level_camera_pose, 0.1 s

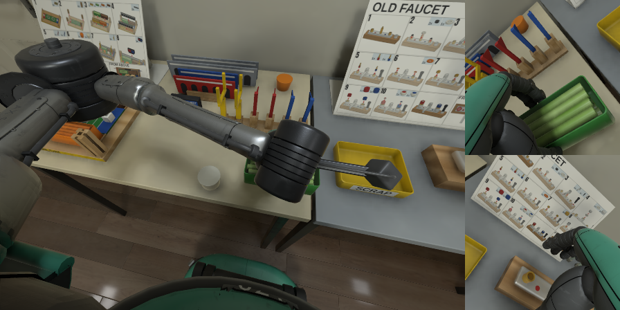R 477 176 161, 0 100 0, 20 0 98, 96, tips 15 -12 123, 21 106 124, 4 106 125, -13 107 122, -28 104 102. L 89 355 196, 1 100 -1, -21 -1 -98, 49, tips 15 -13 124, 24 -76 125, 7 -77 125, -10 -42 56, -22 -42 51. Base. Head 13 48. Camera 460, -3 83 55, 100 3 0
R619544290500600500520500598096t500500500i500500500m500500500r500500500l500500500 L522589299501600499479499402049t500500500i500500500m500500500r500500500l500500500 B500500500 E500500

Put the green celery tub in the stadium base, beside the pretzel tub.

L522589299501600499479499402034t501477496i499512498m500512497l501501501 B504508500
